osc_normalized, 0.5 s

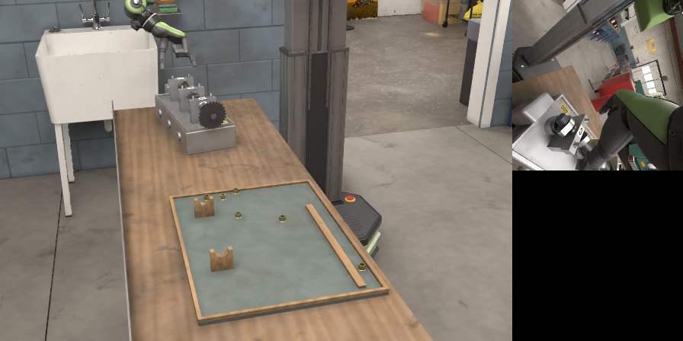R 254 -624 1045, 50 3 -87, -5 100 0, 62, tips 15 -5 125, 15 99 126, 6 43 74, -10 40 66. Base. Camera 2120 -957 1562, -86 27 -43, 31 95 -1

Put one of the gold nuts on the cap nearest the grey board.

[0.000, 0.000, 0.000, 0.000, 0.000, 0.000, -0.28, 0.000, 0.000, 0.000, 0.000, 0.000, 0.000, 0.000, 0.000, 0.000, 0.000, 0.000, 0.000, 0.181, 0.000, 0.008]
